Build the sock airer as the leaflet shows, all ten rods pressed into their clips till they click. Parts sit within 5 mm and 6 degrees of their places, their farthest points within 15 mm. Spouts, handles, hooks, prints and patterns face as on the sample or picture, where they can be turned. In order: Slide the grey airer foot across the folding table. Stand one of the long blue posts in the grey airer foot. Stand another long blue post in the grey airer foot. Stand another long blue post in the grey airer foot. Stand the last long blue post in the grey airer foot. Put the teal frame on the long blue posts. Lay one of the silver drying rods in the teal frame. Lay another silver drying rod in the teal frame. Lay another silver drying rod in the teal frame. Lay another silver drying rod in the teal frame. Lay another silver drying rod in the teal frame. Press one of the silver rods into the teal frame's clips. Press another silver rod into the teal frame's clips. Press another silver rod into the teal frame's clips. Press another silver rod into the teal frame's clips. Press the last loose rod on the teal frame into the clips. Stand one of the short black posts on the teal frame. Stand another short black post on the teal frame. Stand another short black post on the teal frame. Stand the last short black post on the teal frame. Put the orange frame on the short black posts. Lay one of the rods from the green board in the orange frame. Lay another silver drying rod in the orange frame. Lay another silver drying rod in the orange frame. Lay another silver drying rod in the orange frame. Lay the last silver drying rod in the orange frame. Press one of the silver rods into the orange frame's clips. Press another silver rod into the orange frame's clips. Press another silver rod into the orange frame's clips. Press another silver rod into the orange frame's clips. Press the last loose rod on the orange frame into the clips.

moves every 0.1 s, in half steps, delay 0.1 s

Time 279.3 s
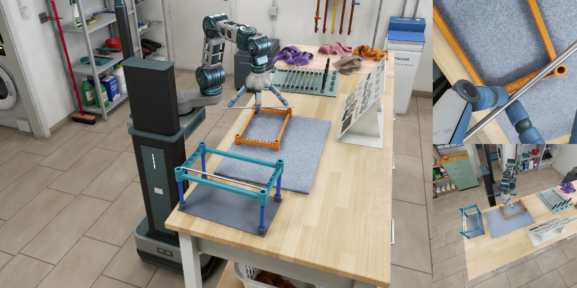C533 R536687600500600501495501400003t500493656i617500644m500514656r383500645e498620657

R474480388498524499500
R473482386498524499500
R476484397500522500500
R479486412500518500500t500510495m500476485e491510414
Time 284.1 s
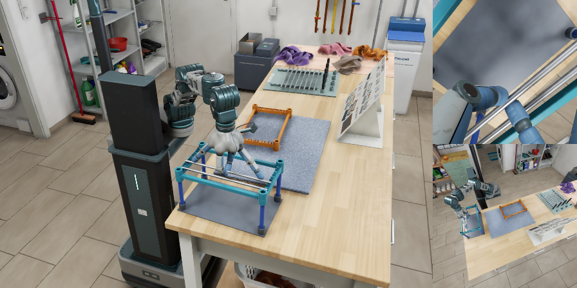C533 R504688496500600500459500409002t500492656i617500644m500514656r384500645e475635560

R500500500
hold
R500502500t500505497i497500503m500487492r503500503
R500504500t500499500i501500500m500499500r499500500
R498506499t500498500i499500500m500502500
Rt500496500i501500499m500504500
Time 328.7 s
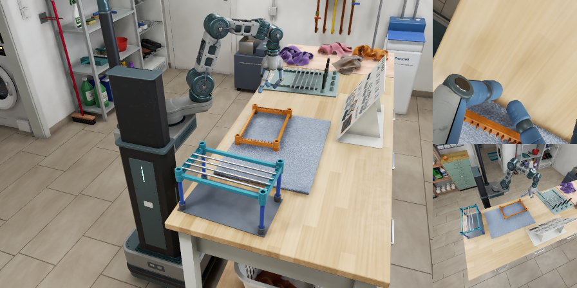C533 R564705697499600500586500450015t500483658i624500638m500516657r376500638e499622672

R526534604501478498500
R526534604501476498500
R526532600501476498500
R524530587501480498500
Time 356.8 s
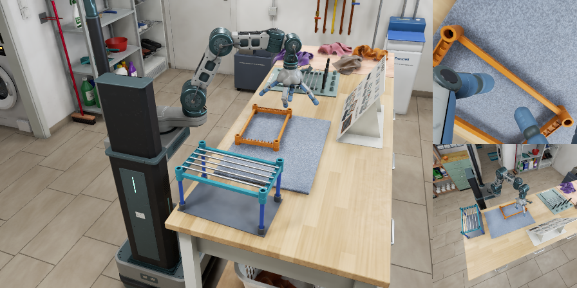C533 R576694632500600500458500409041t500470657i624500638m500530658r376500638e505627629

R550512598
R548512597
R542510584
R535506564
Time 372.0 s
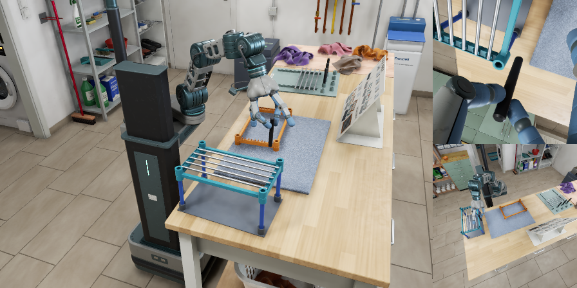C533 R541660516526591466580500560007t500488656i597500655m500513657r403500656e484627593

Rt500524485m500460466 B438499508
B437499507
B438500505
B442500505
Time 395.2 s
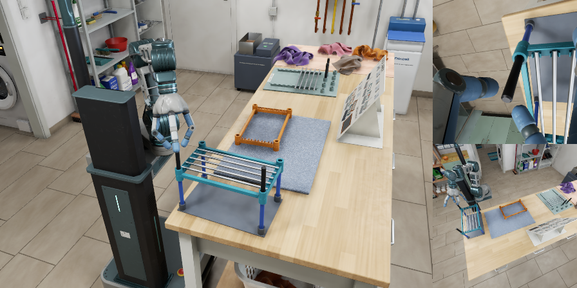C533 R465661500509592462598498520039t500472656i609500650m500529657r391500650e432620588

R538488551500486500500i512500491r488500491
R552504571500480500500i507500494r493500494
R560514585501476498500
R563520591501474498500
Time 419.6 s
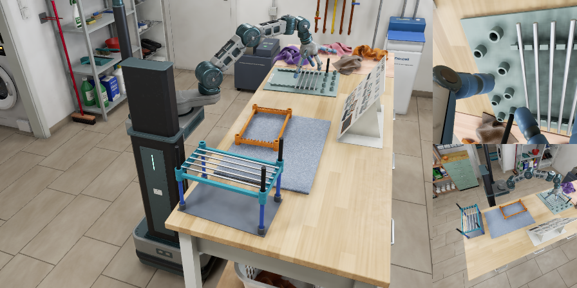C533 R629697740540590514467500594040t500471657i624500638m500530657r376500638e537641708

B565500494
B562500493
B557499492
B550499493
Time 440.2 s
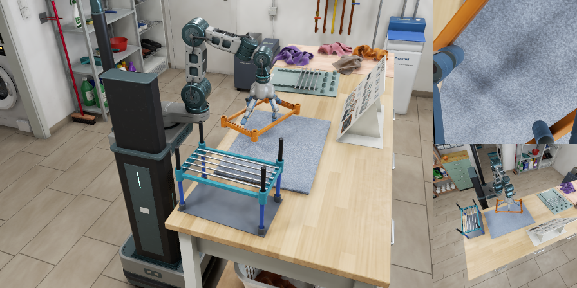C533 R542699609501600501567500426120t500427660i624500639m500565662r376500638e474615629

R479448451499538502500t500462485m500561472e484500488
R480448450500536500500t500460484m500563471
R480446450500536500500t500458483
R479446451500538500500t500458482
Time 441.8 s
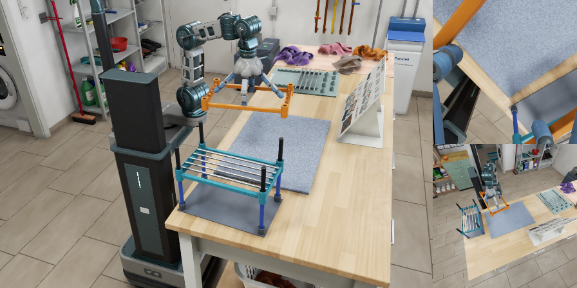C533 R525658570501600500469500405120t500425660i624500639m500564662r376500638e474615616

R492480482500514500500
R499492495500504500500
hold
hold
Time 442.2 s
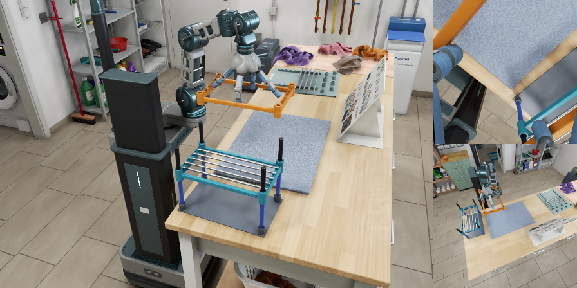C533 R523654567501600500460500408120t500425660i624500639m500564662r376500638e475615614

R499500502
B496500500
B487500500
B474500499
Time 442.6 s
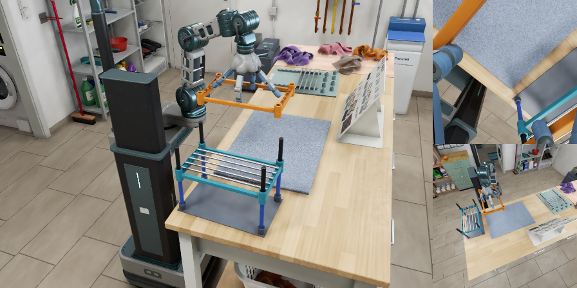C533 R523654566500600500461500408120t500425660i624500639m500564662r376500638e474615612

B462500498
B452500498
B445500498
B440500498
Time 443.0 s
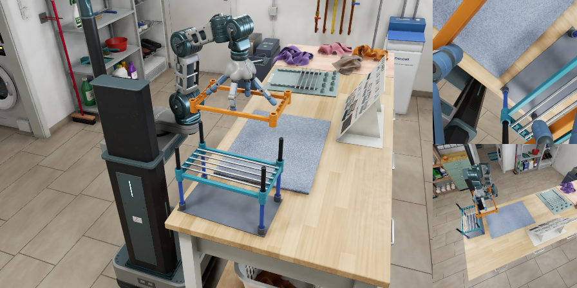C533 R516654546500600500460500408120t500425660i624500639m500564662r376500638e467615593

B437500497
B438500497
B442500497
B448500498
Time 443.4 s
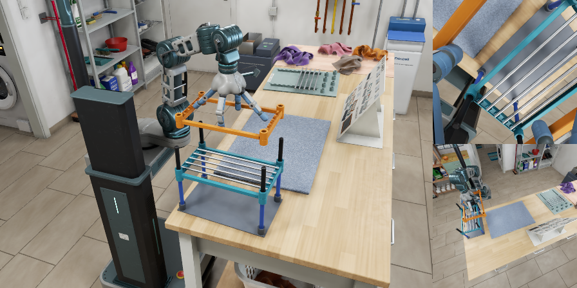C533 R506654520501600500459500409120t500425660i624500639m500564662r376500638e458615567

B457500498
B468500499
B480500499
hold
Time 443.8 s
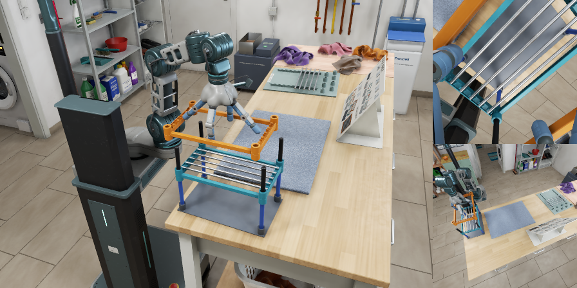C533 R500654505501600500459501409120t500425660i624500639m500564662r376500638e452615553

hold
hold
hold
hold
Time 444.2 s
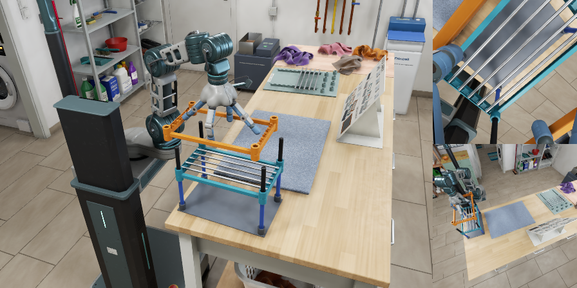C533 R500654505501600500459500409120t500425660i624500639m500564662r376500638e452615553

hold
hold
R500500500
hold
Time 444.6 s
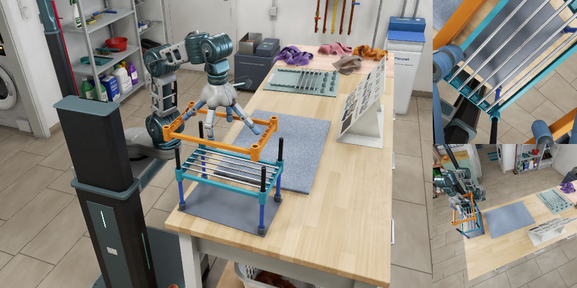C533 R500655505501600500459500409120t500425660i624500639m500564662r376500638e452615553

R507498495
R520498489
R530498485
R534498485
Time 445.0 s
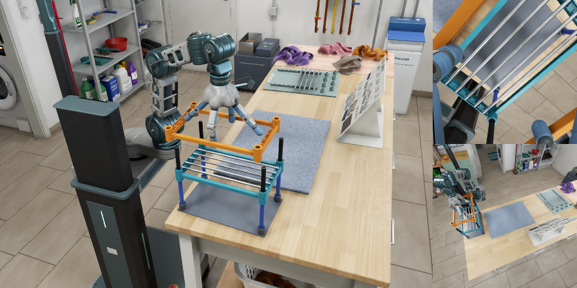C533 R504654503500600500459500409120t500425660i624500639m500564662r376500638e456616550

R525498489
hold
hold
hold
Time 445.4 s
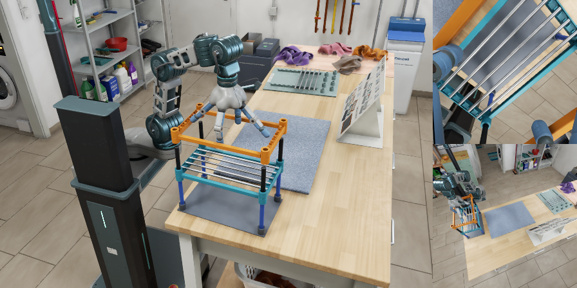C533 R507654502500600500459500409120t500425660i624500639m500564662r376500638e459617548

hold
hold
hold
R500506500
R500514500
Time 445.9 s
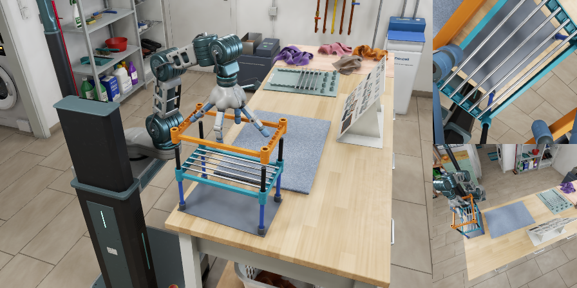C533 R507655502501600500459500409120t500425660i624500639m500564662r376500638e458617548

R500518500
R498518499
R498518499
R499518502
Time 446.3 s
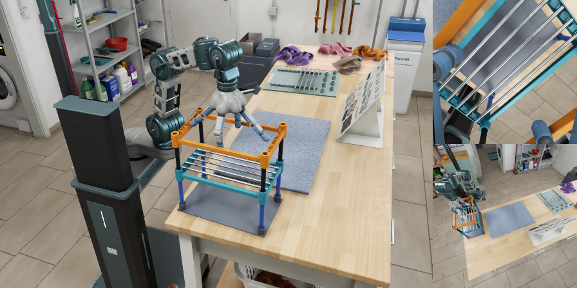C533 R507659501500600500459500409120t500425660i624500639m500564662r376500638e457616549

R499516502
R500518500
R500520500
R500518500
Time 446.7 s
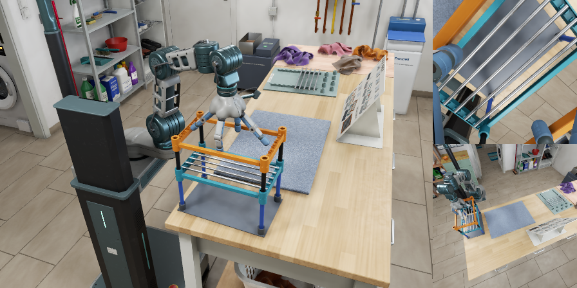C533 R507663502501600500459500409120t500425660i624500639m500564662r376500638e457616551

R500514500
R500510500
R500510500
hold
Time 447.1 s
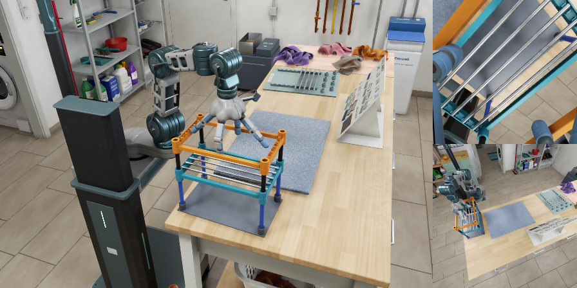C533 R507664502501600498458499409120t500425660i624500639m500563662r376500638e456616552

R502504501
R502500501
R502498501
hold
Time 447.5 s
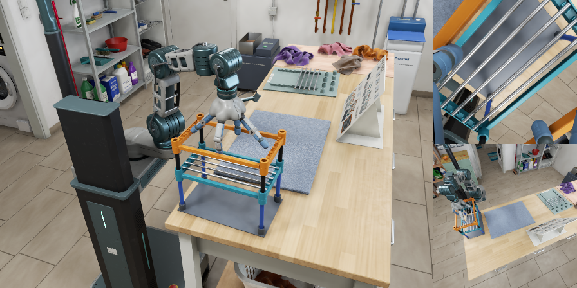C533 R507664502500600499459499409120t500425660i624500639m500563662r376500638e456616551

hold
hold
hold
hold
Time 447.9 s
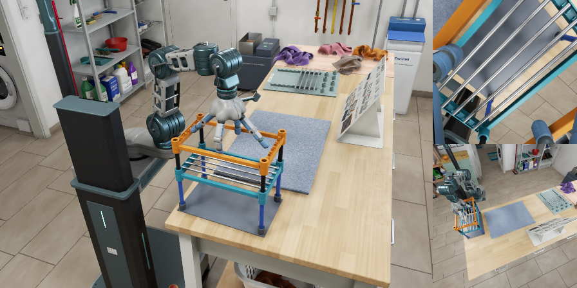C533 R507664502500600499459500409120t500425660i624500639m500563662r376500638e456616551

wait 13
R502500501t500475490m500539487
R502500504t500497496m500512495
Rt500502497m500505496
R502498504t500507499m500497498
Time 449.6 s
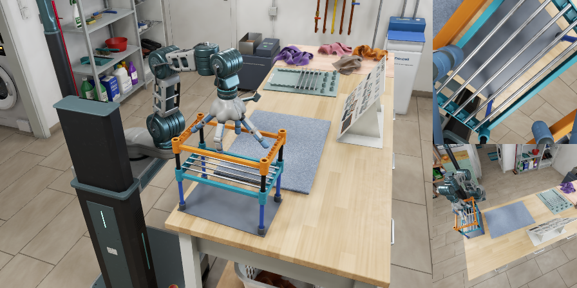C533 R507664502500600500459500409118t500428658i624500639m500565659r376500638e457616551

R501498503t500511500m500491499
R501496503t500512500m500489500
R501478503t500511500m500489500
R499458502t500511500m500488500
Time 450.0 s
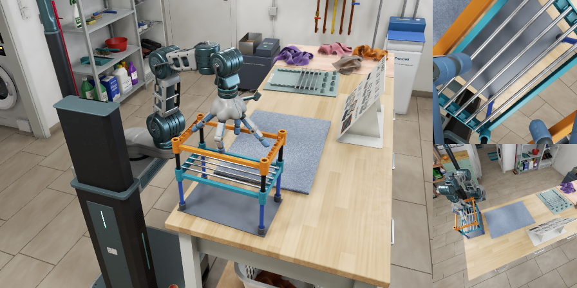C533 R507662503501600500459500409095t500441658i624500639m500555658r376500638e457616551

R492452507500498500500t500512500m500488500
R486456517500494500500t500512500m500487500
R483466546499486502500t500513500m500487500
R482478575501480503500t500513500m500487500
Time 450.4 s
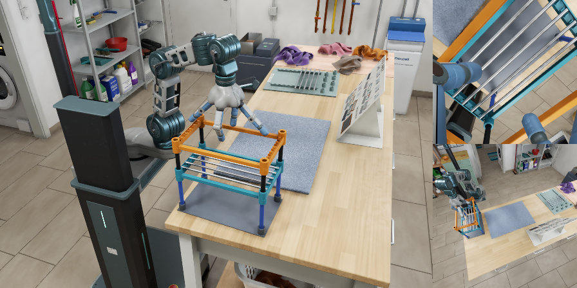C533 R505653507500600500464500407065t500456658i624500639m500540658r376500638e456616553

R485488599502476501500t500513500m500487500
R488494610500474500500t500513500m500487500e454496561
R491496617500472500500t500513500m500487500e454498557
R491498617502472501500t500513499m500488499
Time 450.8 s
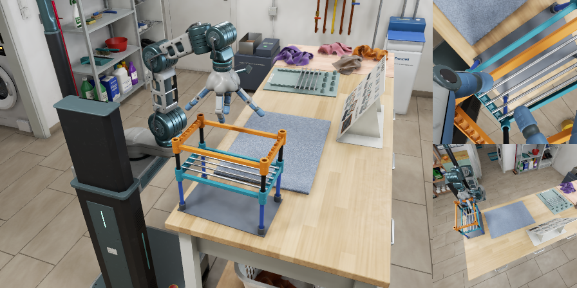C533 R503652529500600499482499402033t500473658i624500639m500524658r376500638e447615566

R493500618502472501500t500506499m500493499
R493500618502472501500t500506500m500496500
R494500616502472501500t500503499m500495498
R494500616502472501500t500509496i498500502m500486493r503500502
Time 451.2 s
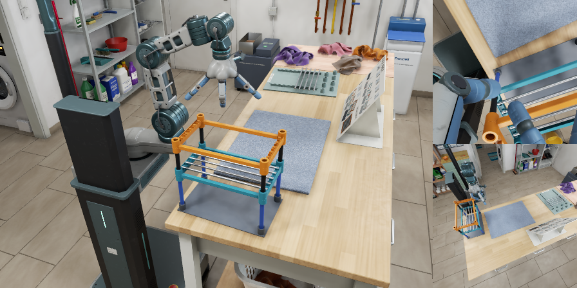C533 R502652554500600500502500400016t500482657i624500639m500517657r376500638e440615576

R494500616501472498500t500503499i500500499m500496498r500500499
R493498618501472498500t500505498i498500502m500492496r503500503e480504519
R493498618502472501500t500495502i501500499m500507503r498500499
R494500616502472501500t500497502m500507504
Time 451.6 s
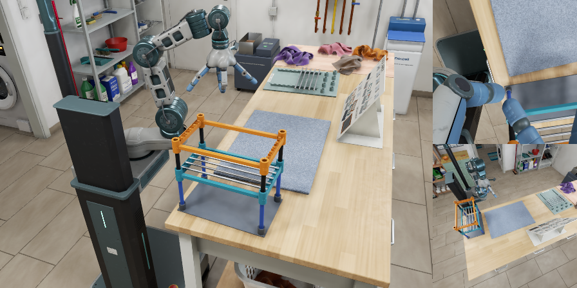C533 R502651579500600499523499403004t500486655i622500640m500509654r378500640e436616582

R494500616502472501500
R494502616502472501500i501500499
R500506617503472499500
R507514617503472499500m500501500
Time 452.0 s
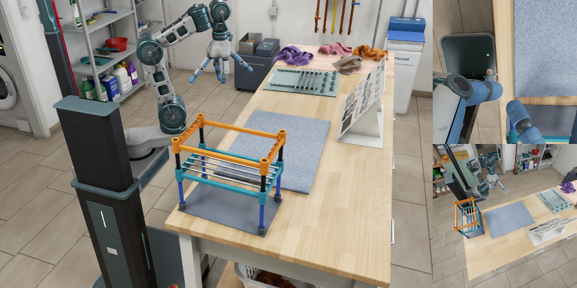C533 R501652603500600499542499409014t500483657i624500639m500516657r376500638e437616587

R516526613502472501500
R526540604502472501500
R539554593503472499500
R548566581501472498500e552498530
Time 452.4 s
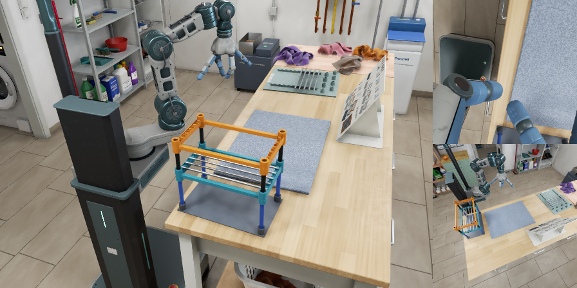C533 R507660625500600500560500420014t500483657i624500638m500516657r376500638e445615595

R559576566501472498500
R566582554503472499500
R569586544503472499500
R570590540501472498500
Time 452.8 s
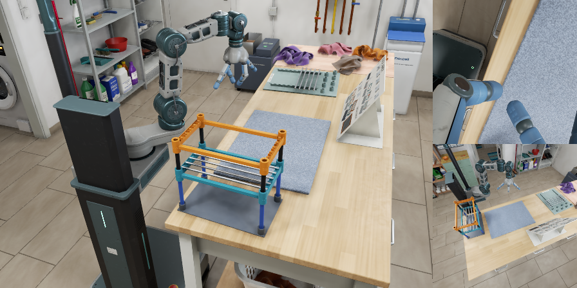C533 R519676638499600500575500434014t500483657i624500638m500517657r376500638e458616601

R572590534501472498500
R572590534501472498500
R574590535501472498500
R572590534502472497500
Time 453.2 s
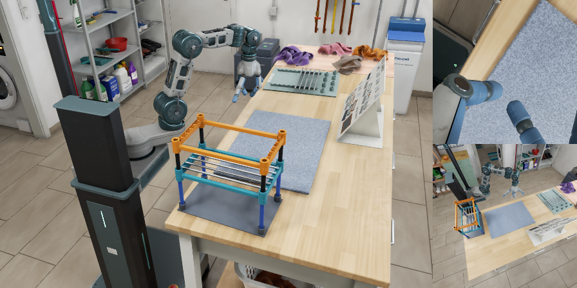C533 R534695645499600499587501451014t500483657i624500638m500517657r376500638e473621610

R571588533502472497500
R567582531501474498500
R557568525501480498500
R544552516501486498500
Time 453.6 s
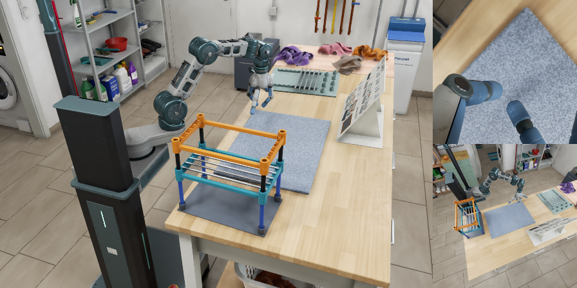C533 R547712652499600499595501468014t500483657i624500638m500517657r376500638e486632617

R525528505501492498500
R512510500
hold
R501500498501500498500
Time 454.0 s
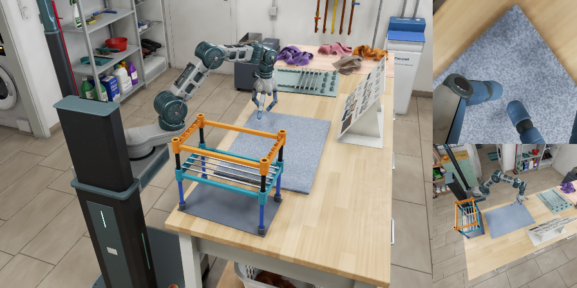C533 R550715653500600500596500471014t500483657i624500638m500517657r376500638e489635618

hold
hold
B502500500
B508500500
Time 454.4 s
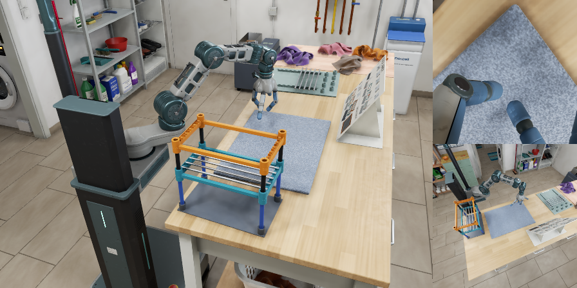C533 R550715653500600500596500472014t500483657i624500638m500517657r376500638e489635618

B516500500
B525500500
B533500500
B540500499
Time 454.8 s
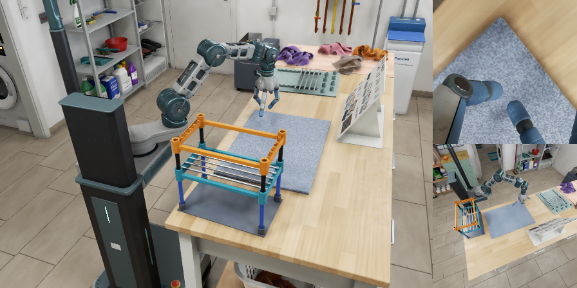C533 R554715662500600500596500471014t500483657i624500638m500517657r376500638e493635628

B547500499
B553500499
B559500499
B563500499
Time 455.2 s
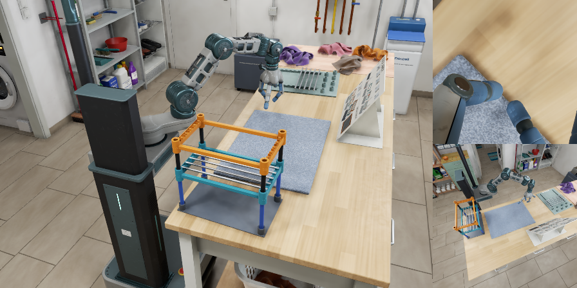C533 R563715683500600500596500471014t500483657i624500638m500517657r376500638e501635649

B566500499
B568500499
B570500499
B570500499
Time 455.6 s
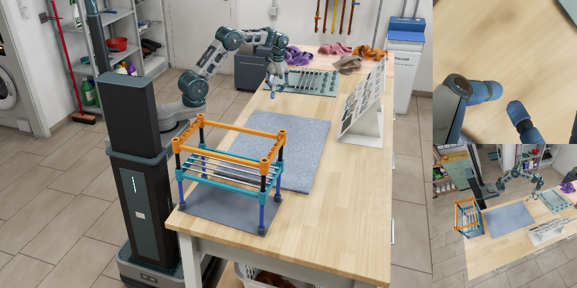C533 R574715711500600500596500471014t500483657i624500638m500517657r376500638e512635676

B569500499
B567500499
B564500499
B560500499
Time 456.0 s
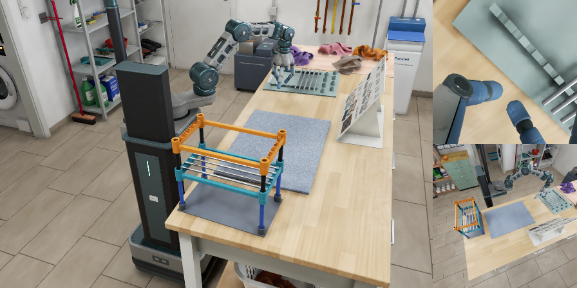C533 R585715738500600500596500471014t500483657i624500638m500517657r376500638e523635704

B555500499
B549500500
B542500500
B535500500
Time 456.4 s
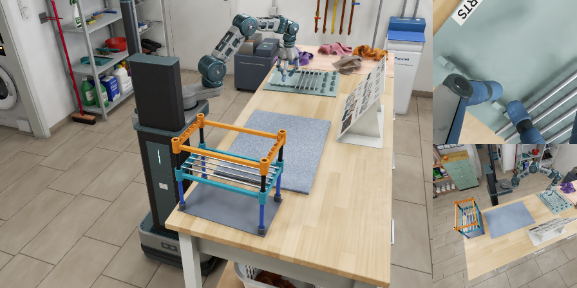C533 R593715758500600500596500471014t500483657i624500638m500517657r376500638e531635724

B527500499
B519500499
B510500500
hold
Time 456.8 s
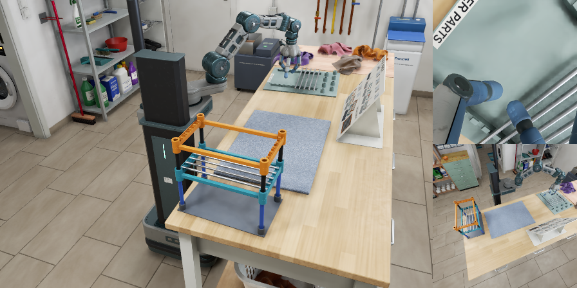C533 R596715766500600500596500470014t500483657i624500638m500517657r376500638e534635732

hold
hold
hold
R512502495500502500500
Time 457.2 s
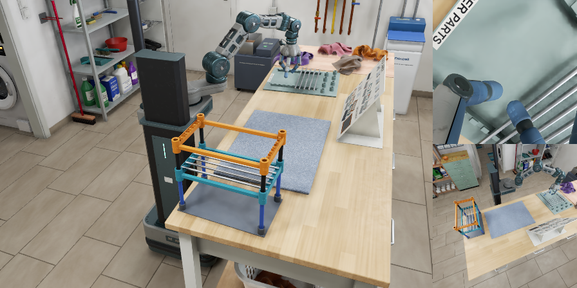C533 R596715766500600500596500470014t500483657i624500638m500517657r376500638e534635732

R522502490
R519502490500502500500
hold
hold
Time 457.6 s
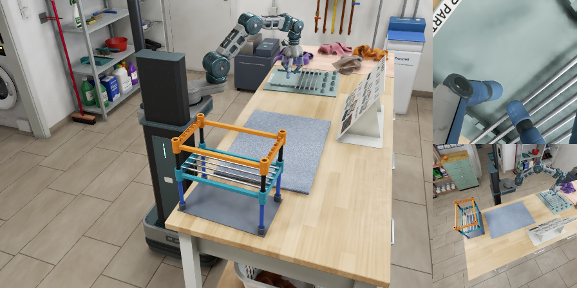C533 R599716765500600500595500469014t500483657i624500638m500517657r376500638e536637732

hold
hold
R519506506
R540512514
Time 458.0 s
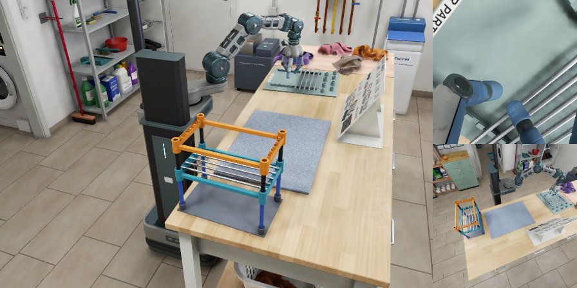C533 R600716765500600500595500469014t500483657i624500638m500517657r376500638e537638732

R550520517
R545522514
R527524509
R513526505
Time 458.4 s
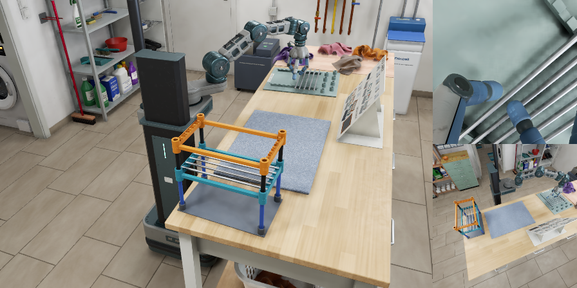C533 R609720767500600500595500469014t500483657i624500638m500517657r376500638e545650735

R503524502
R500522500
R500522500
R498518499
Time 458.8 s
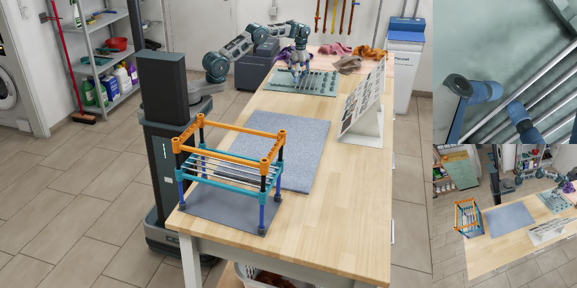C533 R609725768500600500595500469014t500483657i624500638m500516657r376500638e545651736

R500510500
hold
R500502500
Rm500502501
hold
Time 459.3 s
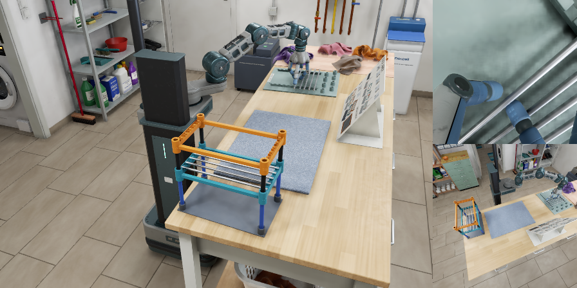C533 R609727768500600500595500469013t500483657i624500638m500515657r376500638e545651736

Rt500505500
hold
Rt500505500
Rt500505500
Rt500505500
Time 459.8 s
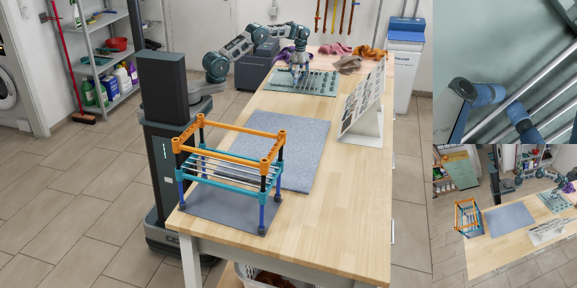C533 R609727768500600500595500469008t500489657i624500638m500515657r376500638e545651736

Rt500505500
Rt500504497i499500501m500492497r501500501
Rt500509493i496500504m500483491r504500504
Rt500513490i493500506m500477486r507500506
